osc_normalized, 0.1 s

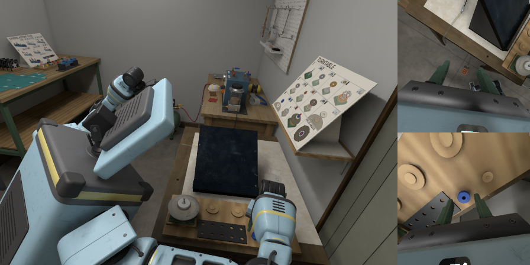R 553 -362 48, -1 0 -100, 35 -94 0, 48. L 484 272 280, 38 -19 -91, -42 -91 1, 65. Base. Camera 26 -569 756, 58 64 -51, 77 -63 8

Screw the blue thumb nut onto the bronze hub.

[0.000, 0.003, -0.029, 0.000, 0.000, 0.000, 0.13, 0.000, 0.000, 0.000, 0.000, 0.000, 0.000, -0.18, 0.000, 0.000, 0.000]
